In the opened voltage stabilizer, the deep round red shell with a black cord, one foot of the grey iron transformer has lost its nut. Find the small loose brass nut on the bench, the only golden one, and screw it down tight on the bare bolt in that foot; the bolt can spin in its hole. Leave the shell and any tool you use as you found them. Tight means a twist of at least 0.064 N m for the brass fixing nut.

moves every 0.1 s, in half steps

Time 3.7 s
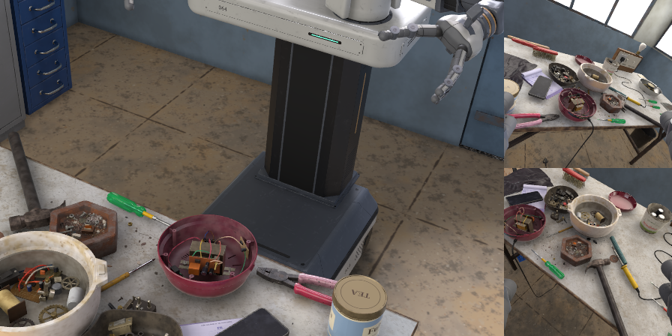C537 R432650582496563423404477486126t500425646i512574647m488574647e449621646 L581656542420526446440464572126t500575645i512426647m488426647e618645597

R500498502t500501500i500499500m500499500 L500498502t500499500i500501500m500501500
R500504496502492508500t500509500i500491500m500491500 L494506494496504492500t500491500i500509500m500509500
R499514486507480522500t500512500i500488500m500488500 L485520483489508480500t500488500i500512500m500512500
R501528472511464540500t500511500i500489500m500489500 L471540465479516463500t500489500i500511500m500511500
R503540462516448555500t500508499i500490499m500490499 L458558452470524447500t500492500i500511500m500511500
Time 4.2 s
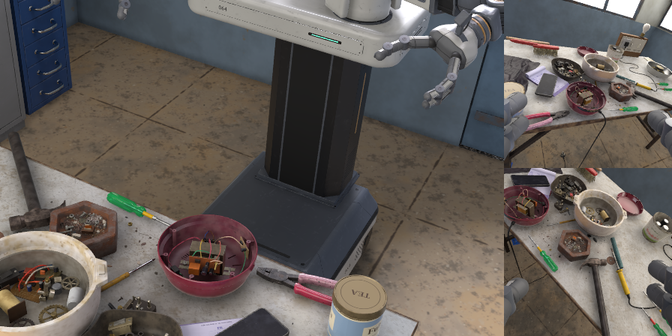C537 R432654578496567426413461469106t500438646i512561647m488561647e448622642 L577662538421535449441482579107t500563646i512439647m488439647e616645593

R504548456518438563500t500506500i500489500m500489500 L450568444464532437500t500493500i500511500m500511500
R506552456518434565500t500506500i500489500m500489500 L446572444459538433500t500494500i500511500m500511500
R508552456518432563500t500506500i500488500m500488500 L444570446457544432500t500494500i500511500m500511500
R510552458518430563500t500507500i500489500m500489500 L444568448457548432500t500494500i500511500m500511500
R510554458520428561500t500508500i500489500m500489500 L442564450457552434500t500493500i500511500m500511500
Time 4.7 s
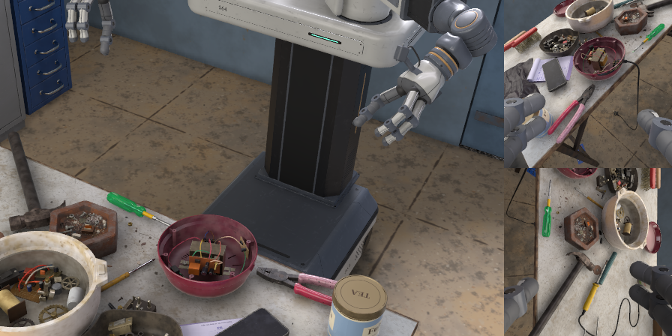C537 R433668566496577436476437426080t500447646i512544647m488544647e449628627 L564681524432561459480537590081t500553646i512455647m488455647e602647575

R512554458520426559500t500508500i500488500m500488500 L442560452460554435500t500492500i500511500m500511500
R514554457520424557500t500509500i500488500m500488500 L440556456460556437500t500491500i500512500m500512500
R515554459518424555500t500509500i500494500m500494500 L440552458460560439500t500491500i500505500m500505500
R517554461518422553500t500509500i500495500m500495500 L438548460462562441500t500491500i500505500m500505500
R519554461518422551500t500511500i500496500m500496500 L436542460462564443500t500491500
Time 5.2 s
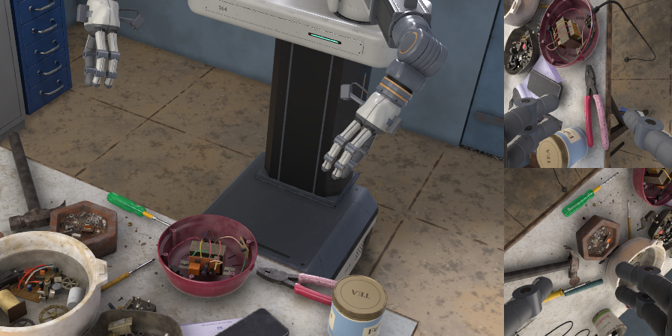C537 R437682556495585447555458427055t500460646i512532647m488532647e451635611 L549696512451580465548558565057t500540646i512467647m488467647e581649560

R521554463520420549500t500500499i500498500m500498500 L435538462464566443500t500498499i500503499m500503499
R523556463520420547500t500507499i500492499m500492499 L435534464466566443500t500491498i500510498m500510498
R523556465520418547500t500505500i500499500m500499500 L431530465466568445500t500498500i500502500m500502500
R525556465520418545500t500505500 L429528467468570447500t500490498i500506499m500506499
R525554467520416543500t500502500i500500499m500500499 L425524469468570447500t500499501i500496501m500496501
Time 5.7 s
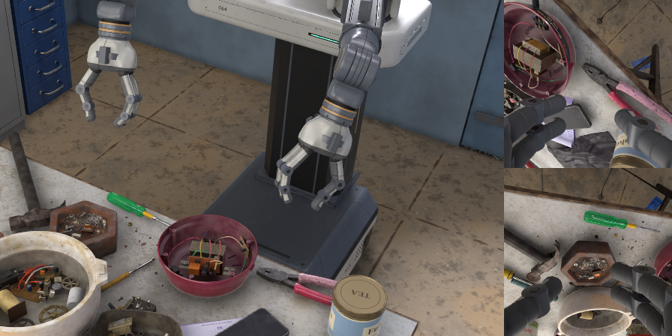C537 R443697546492591459598500480044t500468645i512528647m488528647e456644596 L532705502470589464594534506041t500531645i512473646m488473646e558652550

R527556467522416541500t500502500i500501500m500501500 L423520471470570447500
R527556469521416539500i500501500m500501500 L429514477474562453500t500502501
R529558469521416539500 L443508482479550463500
R531556471521414537500 L466504491487532476500
R531556471523414535500 L486500499
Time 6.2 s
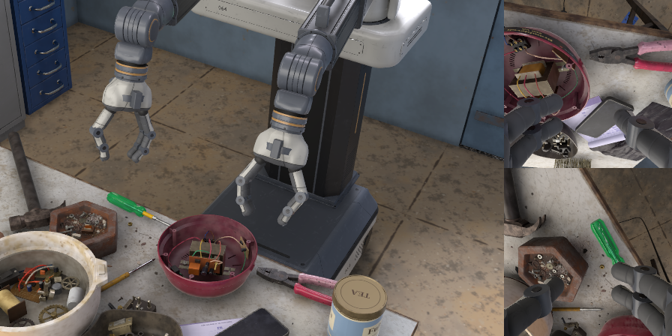C537 R449712538487594469580528553042t500470645i512529647m488529647e464655583 L519708497483589458592500462046t500532646i512469647m488469647e537655547

R527550475521424529500
R523540481517440523500
R514522491511462514500 L500496502
R506508498
R502498500500496502500
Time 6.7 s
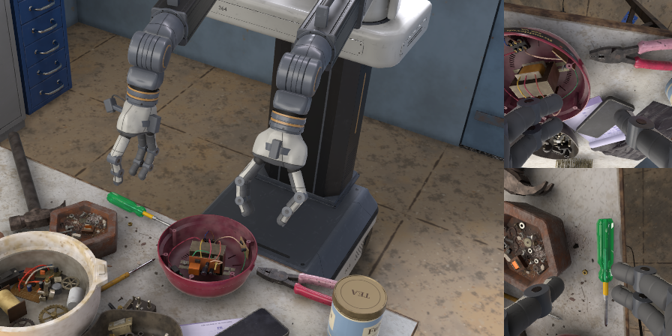C537 R453720535484595474551530581042t500470645i512529647m488529647e469662575 L519708497483589458592500462046t500532646i512469647m488469647e537655547

hold
hold
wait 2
R500494504 L500494502
hold
L500494504
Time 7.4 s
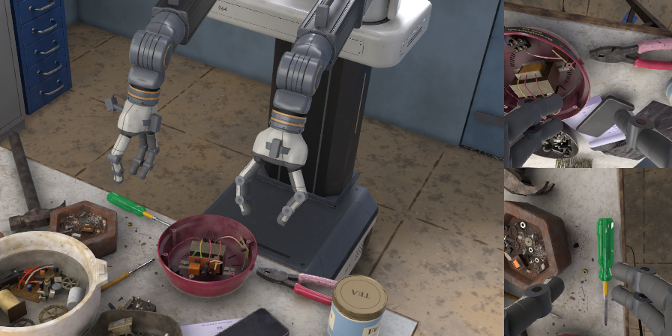C537 R453719535484595474551531581042t500470645i512529647m488529647e470662575 L519708497483589458592500462046t500532646i512469647m488469647e537655547

hold
R500496502
hold
R498502502t500504500i500496500m500496500 L500500500t500495500i500505500m500505500
R496528502504502498500t500506499i500496499m500496499 L498514492
R494554502506502496500t500503500i500497500m500497500 L491530482t500495500i500505500m500505500
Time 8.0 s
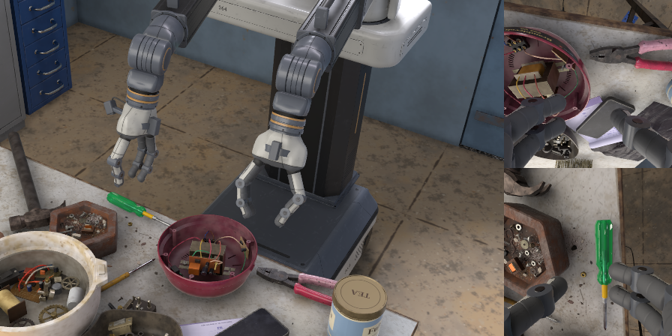C537 R453723535484596475551529581035t500474645i512526646m488526646e469663575 L518710496483589459592500462038t500528646i512473647m488473647e537656546

R494568500508502496500t500506499i500495499m500495499 L487550472502502500500t500495500i500505500m500505500
R496562502506500496500t500512497i500490498m500490498 L483560467504502498500t500496499i500503499m500503499
R498538502504500498500t500503500i500498500m500498500 L485560469t500489497i500508498m500508498
Rt500495501i500503501m500503501 L485552473t500497499i500503499m500503499
L491544480t500494498i500505499m500505499
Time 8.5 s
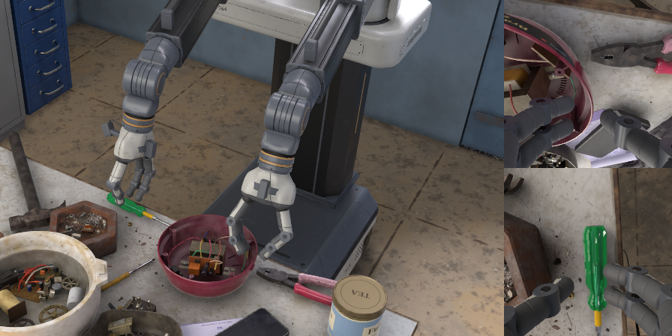C537 R452734535486597479552525581029t500477645i512523646m488523646e467673572 L514724488483590460592500461023t500520644i512480645m488480645e533667537

L493536484t500504502i500498501m500498501
L496526490
L496516492
hold
hold
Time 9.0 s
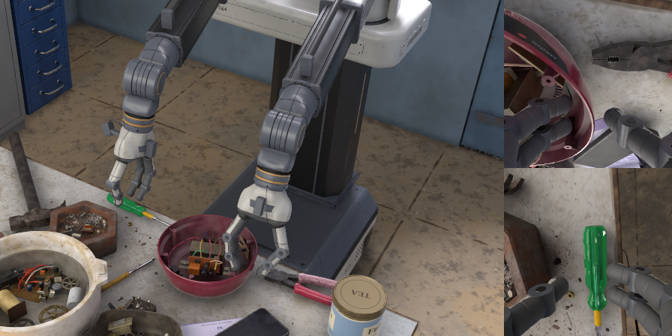C537 R452733535486597479552525581034t500474645i512525646m488525646e467673572 L513730486483590460592500461028t500523646i512478646m488478646e532673534

hold
R500500504 Lt500494499i500504500m500504500
R500504504502500498500 L500498502t500494499
R500508504 Lt500495500i500504500m500504500
R500510504502500498500 Lt500496500i500504500m500504500
R500510504 Lt500496500i500499500m500504500
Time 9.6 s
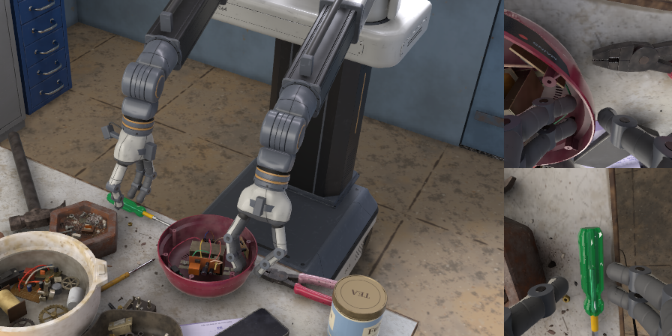C537 R452736535487597480553523582034t500474645i512525646m488525646e467674572 L513730486483590460592500461017t500517645i512482647m488483646e532673534

R498510504502500498500 Lt500495500i500499500m500504500
R500508504 Lt500496500m500504500
R500504504502500500500 Lt500496500m500504500
R500500504 Lt500496500m500504500
Lt500501500m500504500
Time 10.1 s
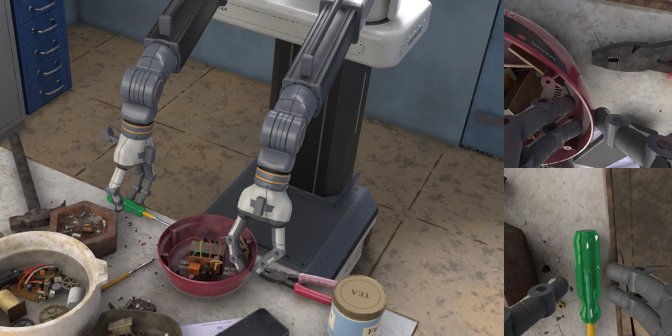C537 R452738536488598481553522582034t500474645i512525646m488525646e466676572 L514730486483590460592500461010t500512646i512481647m488489646e532673534

R500498502 Lt500501500m500505500
Lt500499500m500500499
Lt500490496i500506498m500505497
Lt500483492i500512496m500511495
Lt500479489i500516494m500515493
Rm500501500 Li500517494m500514494
R500500500
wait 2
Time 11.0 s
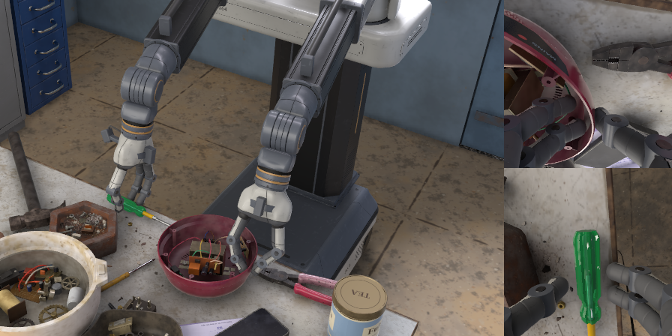C537 R452738536488598482553522582034t500474645i512525646m488525646e466676571 L513730486483590461592500461007t500510645i512481646m488491645e532673534

Rm500501501 Lm500513494
hold
R500500502
R500502502
R500504502500500500500m500502501
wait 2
Rt500504500i500496500m500496500
hold
Rt500504500i500496500m500496500
Rt500504500i500496500m500496500
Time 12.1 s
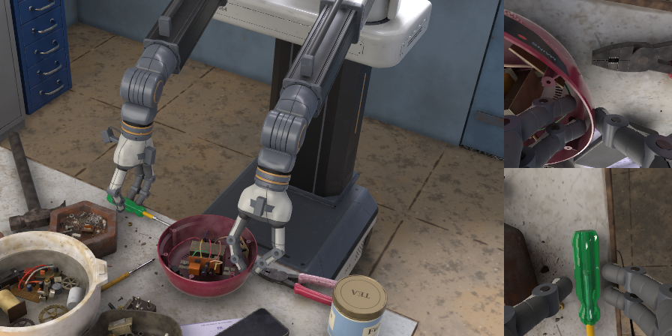C537 R452738536488598482553522582025t500478645i512520646m488520646e466676571 L513730486483590461592500461007t500510645i512481646m488491645e532673534

R500500502t500504501i500496501m500496501
Rt500504501
Rt500505500i500496500m500496500
R500500500t500502499i500499500m500499500 Li500518493m500512495
Rt500510496i500493498m500494498
Rt500518492i500487495m500487495
Rt500524489i500482493m500482493
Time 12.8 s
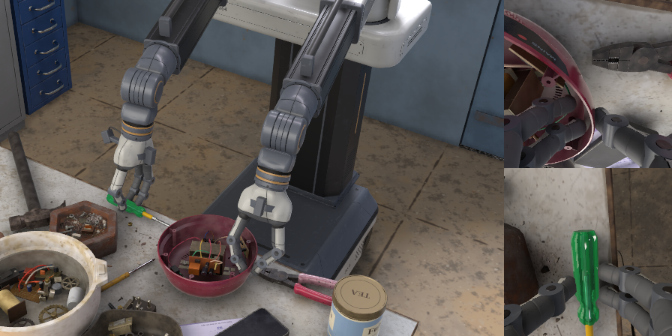C537 R452738536488598482553522582016t500483645i512516646m488516646e466676571 L513730486483590461592500461007t500510645i512481646m488491646e532673534

Rt500522489i500483493
Rt500522490i500482493
Rm500483493
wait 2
R500492502
R500486502 L500496502
R498476504 L500496506500498500500
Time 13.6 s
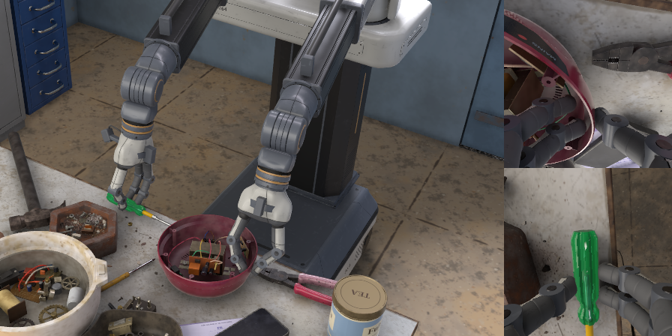C537 R452737536488598482553522582016t500483645i512516646m488516646e466676571 L513730486483590460592500461007t500510645i512481646m488491646e532673534

R496470508498500500500 L502496512500494500500
R491462520496500502500 L507496520500488498500
R487456531492500504500 L509496528500482498500
R483454537492500506500 L509496538500478498500
R483454537492500506500 L512496544500474500500
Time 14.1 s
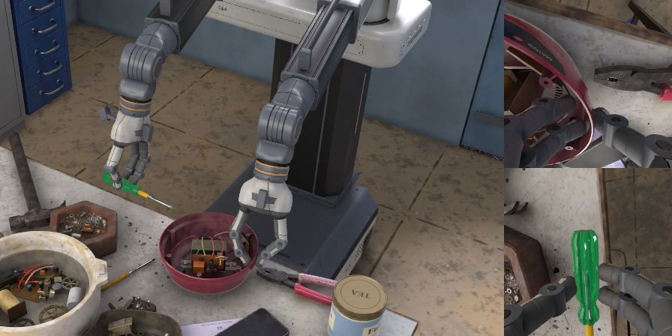C537 R449728542485596477552527581016t500483645i512516646m488516646e466669579 L515730492488590459597500474007t500510645i512481647m488492645e531673540

R487462533494500504500 L512496548500470500500
R491472524494500502500 L512496552500468498500i500519492m500510496
R495484514 L510496554500466498500
L508496556500466498500
L508496554500466498500
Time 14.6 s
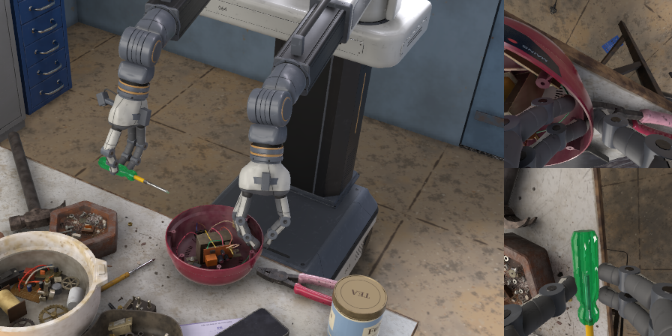C537 R447723546484595474551530580016t500483645i512516646m488516646e465665586 L518730504501590457600501503006t500510645i512480647m488492646e528673553

L506496554500468498500
L506496550500470498500
L502496546500472500500
L501496538502476500500i500521491
L501496532502480498500
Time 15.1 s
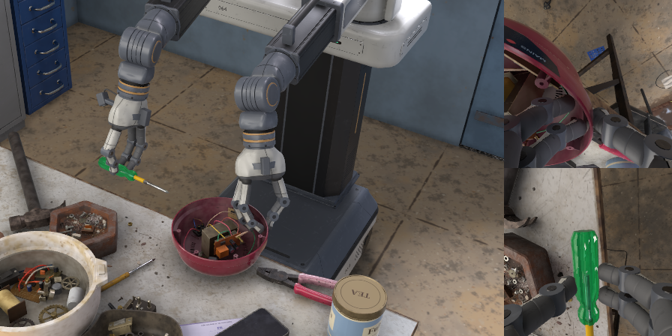C537 R447723546484595474551530580016t500483645i512516646m488516646e465665586 L519730515511590458596501528006t500509645i512480647m488492646e524673563

L501496524502486498500
L501496518500490498500
hold
hold
hold
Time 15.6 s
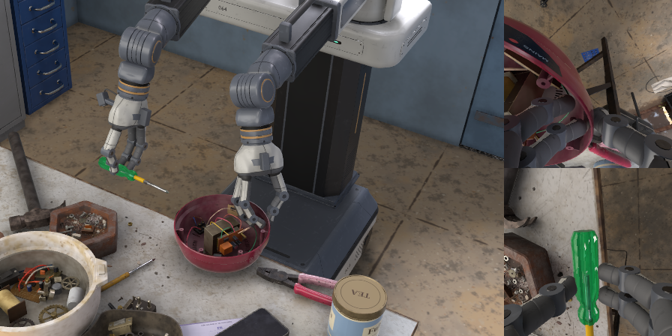C537 R447723546484595474551530580016t500483645i512516646m488516646e465665586 L519730518514590459594500534006t500510645i512481647m488492646e522673565

hold
hold
hold
L498494502
hold
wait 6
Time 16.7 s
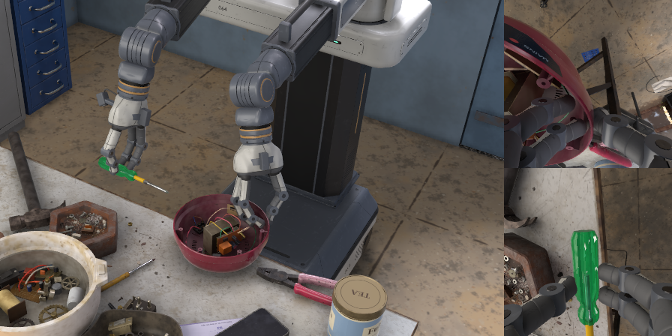C537 R447723546484595474551530580016t500483645i512516646m488516646e465665585 L519730518514590459594500533006t500510645i512481647m488492646e522672565

R505498518498516492500 Lt500489495i500513495m500506498
R509498536497536480500 Lt500498499i500502499m500501499
R514500562497558468500 Lt500501500i500499500m500499500
R521498575498574458500 Lt500502500i500497500m500497500
R525498583500582454500 Lt500503499i500495500m500496500
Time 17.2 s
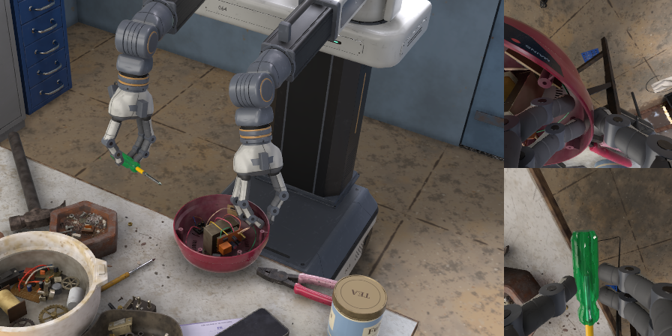C537 R450724556494597476581519556016t500483645i512516646m488516646e463664594 L519729518514590459594500533010t500512645i512480647m488490646e522672565

R527494581502584454500 L498494502t500508500i500493500m500491500
R531492577506586454500 L496480510t500517500i500486500m500483500
R531488571508586454500 L495460518t500523501i500480500m500477501
R530486565512584454500 L487438531502498502500t500526500i500475500m500474501
R530484561514584453500 L477432537504496506500t500527500i500473500m500471500
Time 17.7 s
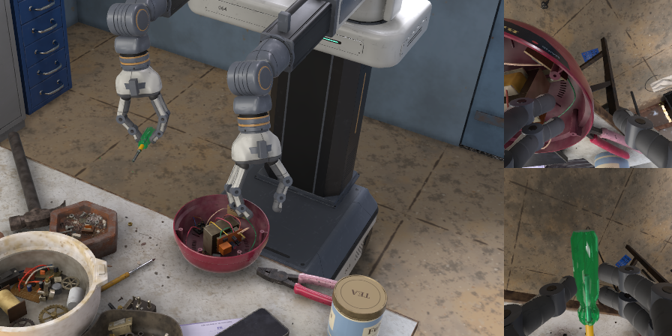C537 R458723574517596477597480486016t500483645i512516646m488516646e458664611 L518723521514590460594500534056t500535646i512459647m488467647e521667568

R528480555516584453500 L461446535509492514500t500527500i500477500m500471500
R526478547516582453500 L449470532515488521500t500528500i500477500m500471500
R519476537518582451500 L441486526519484527500t500520500
R517474529520582451500 L439490526519482529500t500513499i500490499m500489499
R513472524524582451500 L439492526519482529500m500494499
